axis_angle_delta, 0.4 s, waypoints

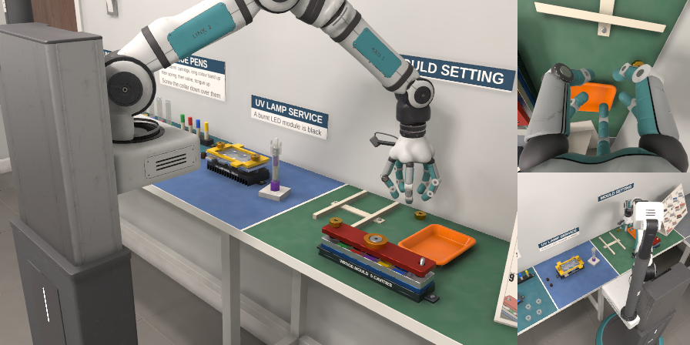R 623 -346 108, 5 -6 -100, 69 -72 8, 55, tips 0 -36 147, 34 -11 147, 21 28 147, -21 29 147, -34 -11 146. Base. Camera -470 -944 633, 64 67 -37, 72 -69 1

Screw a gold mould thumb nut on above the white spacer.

position: 5.5 1.2 -2.0; rotation: 0.00 -0.03 1.00 38.3; gripper: 5.4; thumb: 0.0 0.0 0.0; index: 0.0 0.0 0.0; middle: 0.0 0.0 0.0; ring: 0.0 0.0 0.0; little: 0.0 0.0 0.0
base: 0.0 0.0 0.0
